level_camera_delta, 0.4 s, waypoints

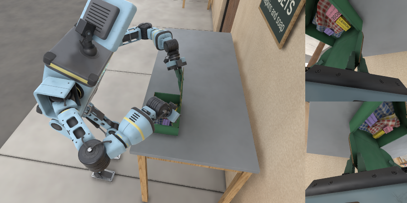R 118 776 667, 48 76 43, -66 -1 75, 9. L 170 779 957, 30 77 -56, 88 0 47, 9. Base. Camera 973, 0 71 70, 100 0 0

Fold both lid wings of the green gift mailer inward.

R496500508500531500495 L492500494500469500501 B500500500
